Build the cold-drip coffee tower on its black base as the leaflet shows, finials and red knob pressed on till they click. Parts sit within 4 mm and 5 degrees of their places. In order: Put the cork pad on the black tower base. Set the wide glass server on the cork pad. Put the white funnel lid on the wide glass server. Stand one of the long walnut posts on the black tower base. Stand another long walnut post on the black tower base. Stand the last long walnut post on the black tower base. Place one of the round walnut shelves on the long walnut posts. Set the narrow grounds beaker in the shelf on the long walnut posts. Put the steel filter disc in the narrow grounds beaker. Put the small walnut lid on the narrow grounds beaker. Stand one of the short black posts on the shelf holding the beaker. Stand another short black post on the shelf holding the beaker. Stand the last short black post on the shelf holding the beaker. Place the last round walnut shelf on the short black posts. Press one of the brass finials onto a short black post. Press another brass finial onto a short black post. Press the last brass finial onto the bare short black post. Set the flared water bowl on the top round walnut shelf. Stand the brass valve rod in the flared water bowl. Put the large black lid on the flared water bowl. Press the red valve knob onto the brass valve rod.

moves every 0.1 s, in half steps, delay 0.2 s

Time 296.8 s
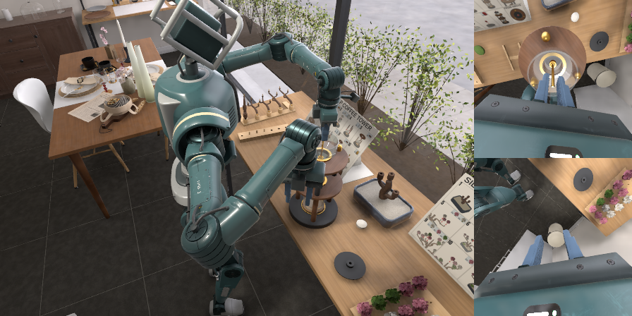C541 R530660388500600500597500474040e477628340 L561665463501600500492500400016e532612534

R551584508500506500500 L485446530
R553586509 L473464554
R554588510501504497500 L463484576
R554586510501506497500 L457500589
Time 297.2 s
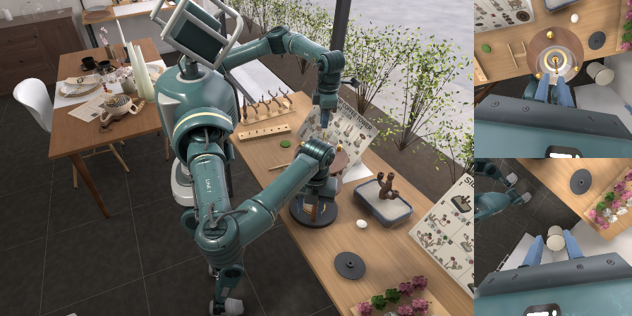C541 R539676390499600500596501471040e484628341 L560653466501600500492500400016e530606537

R554586510 L454506593
R554588510499504498500 L453506596
R556588509499506498500e553520520 L452508597
R555586508502506499500 L452508597
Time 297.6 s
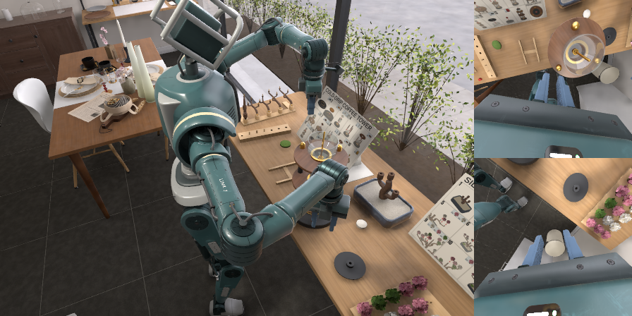C541 R551695392499600500595501468040e494632343 L551651485501600500492500400016e526605556

R556584509501504497500 L452508597
R554588510499504498500 L452508597
R554588510499506498500 L452508597
R554588510500506500500 L452508597
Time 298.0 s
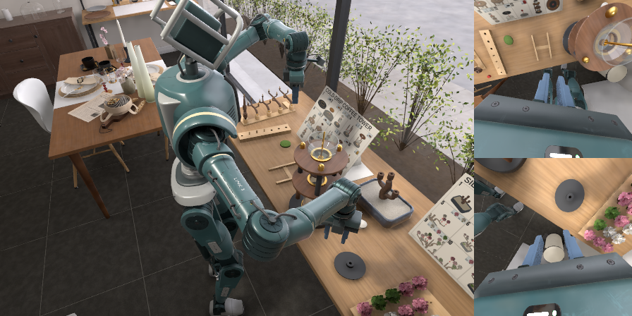C541 R563715394500600500593501464040e506638349 L541652505501600500492500400016e515608577

R555586508502504499500 L453508596
R553582509501504497500 L453508596e406522565
R548574507499504498500 L452506597502500503500
R536554507499504498500 L451506595
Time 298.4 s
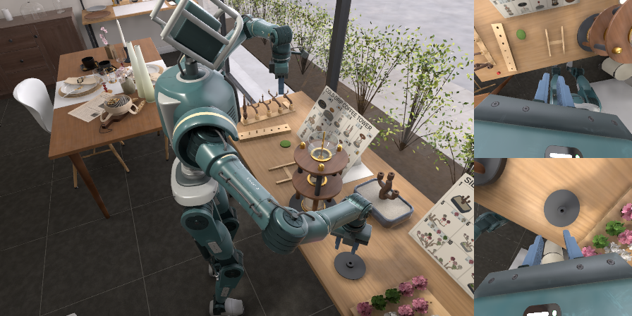C541 R574734396499600500592501461040e517647359 L530654526501600499492499400016e498613594

R524534505 L451506595
R511516503 L452508597
L452506594
L455506590
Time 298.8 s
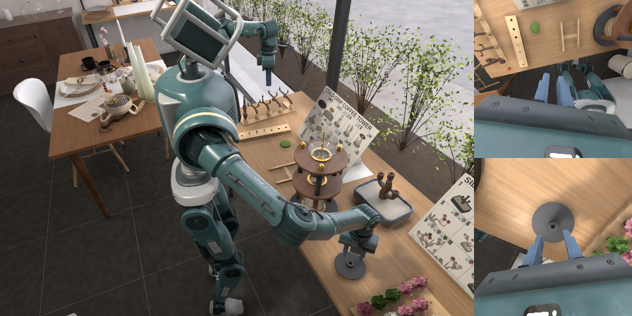C541 R582746398499600500591500458040e523655367 L520655547500600499492499400016e475620605

L460506583
L469504564
L479502540
L492502518
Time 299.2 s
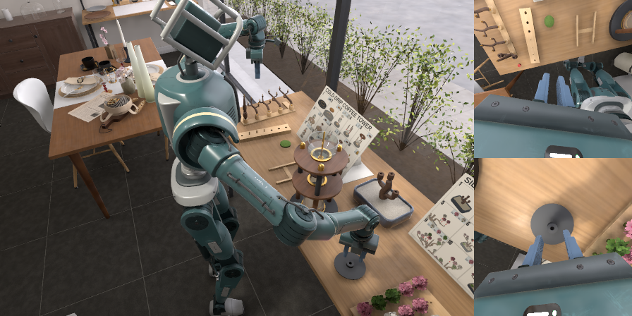C541 R582747398500600500591500458040e524655368 L510656567500600499492499400016e451627608

hold
hold
hold
hold
